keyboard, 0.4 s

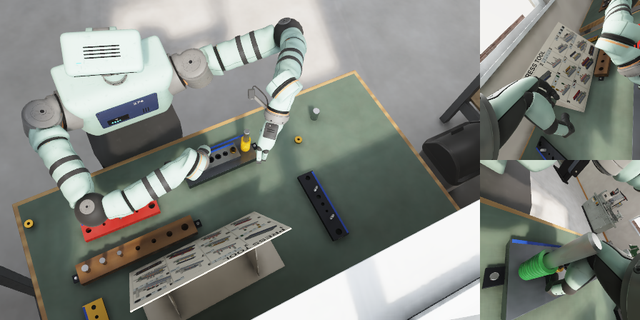R -68 1191 580, 3 100 -3, 32 2 95, 18, tips 14 17 91, 14 60 91, 5 37 58. L 97 988 517, -9 100 -1, 20 3 98, 19, tips 13 -17 90, 14 -61 91, 5 -37 63. Base. Camera 1229, 4 89 45, 100 -4 0

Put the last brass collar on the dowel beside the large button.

R> d1 r11 z3 middle 0 0 2 L> x1
